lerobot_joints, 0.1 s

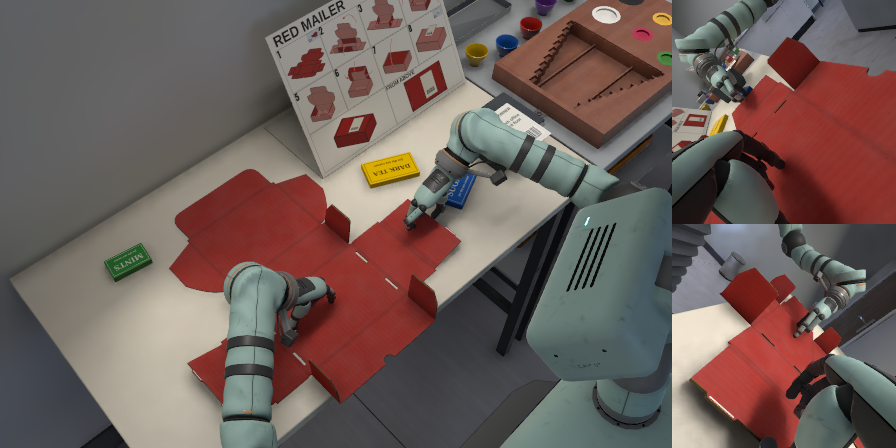R joints 41 48 -19 82 125 -96 -37, 519 -241 20, 2 17 -99, 10 98 17, 27, tips 13 11 92, 13 64 91, 5 37 63. L joints 58 28 -38 79 105 -89 -22, 525 32 13, 0 -2 -100, 2 100 -2, 54, tips 14 8 103, 13 -80 106, 5 -37 62. Torso joints 212. Base. Camera 34 432 1116, 44 -41 -80, -69 -72 -1
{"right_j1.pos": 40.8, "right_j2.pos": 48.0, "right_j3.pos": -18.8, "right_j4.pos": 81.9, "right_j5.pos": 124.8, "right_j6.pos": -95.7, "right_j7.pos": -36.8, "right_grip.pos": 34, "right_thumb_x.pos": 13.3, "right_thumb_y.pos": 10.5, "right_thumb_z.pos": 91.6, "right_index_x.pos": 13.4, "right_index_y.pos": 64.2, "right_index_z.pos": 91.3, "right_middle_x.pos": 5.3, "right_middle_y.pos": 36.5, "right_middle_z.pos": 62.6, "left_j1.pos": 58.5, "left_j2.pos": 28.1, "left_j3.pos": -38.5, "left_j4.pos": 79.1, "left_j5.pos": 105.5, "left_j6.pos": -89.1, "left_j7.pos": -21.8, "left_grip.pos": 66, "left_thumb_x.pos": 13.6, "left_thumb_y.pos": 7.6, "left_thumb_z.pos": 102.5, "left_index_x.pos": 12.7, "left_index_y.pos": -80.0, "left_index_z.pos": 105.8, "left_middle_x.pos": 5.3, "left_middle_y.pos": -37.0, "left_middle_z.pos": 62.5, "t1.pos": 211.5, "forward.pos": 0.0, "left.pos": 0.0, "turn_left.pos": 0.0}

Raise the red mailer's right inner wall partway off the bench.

{"right_j1.pos": 42.2, "right_j2.pos": 48.7, "right_j3.pos": -19.2, "right_j4.pos": 83.3, "right_j5.pos": 125.6, "right_j6.pos": -95.7, "right_j7.pos": -34.4, "right_grip.pos": 29, "right_thumb_x.pos": 13.1, "right_thumb_y.pos": 13.0, "right_thumb_z.pos": 90.4, "right_index_x.pos": 14.3, "right_index_y.pos": 59.4, "right_index_z.pos": 91.3, "right_middle_x.pos": 5.3, "right_middle_y.pos": 37.0, "right_middle_z.pos": 61.9, "left_j1.pos": 58.2, "left_j2.pos": 27.5, "left_j3.pos": -39.1, "left_j4.pos": 77.7, "left_j5.pos": 104.5, "left_j6.pos": -89.0, "left_j7.pos": -22.7, "left_grip.pos": 48, "left_thumb_x.pos": 11.1, "left_thumb_y.pos": 4.3, "left_thumb_z.pos": 102.7, "left_index_x.pos": 13.9, "left_index_y.pos": -72.5, "left_index_z.pos": 107.0, "left_middle_x.pos": 5.3, "left_middle_y.pos": -36.5, "left_middle_z.pos": 62.5, "t1.pos": 210.7, "forward.pos": 0.0, "left.pos": -0.1, "turn_left.pos": 0.0}
